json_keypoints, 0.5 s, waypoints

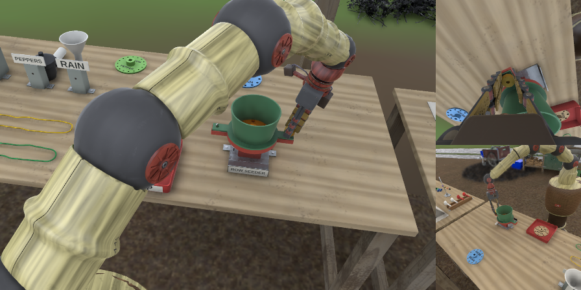R 671 -438 117, 11 17 -98, -86 51 0, 30. Camera -123 -202 829, 71 -3 -71, 2 -100 5
{"arm": {"points": [657.8, -458.6, 234.6, 692.1, -450.5, 117.2, 649.4, -424.9, 117.0]}}

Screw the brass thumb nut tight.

{"arm": {"points": [648.5, -441.5, 235.3, 680.7, -466.4, 117.8, 662.8, -404.1, 117.6]}}
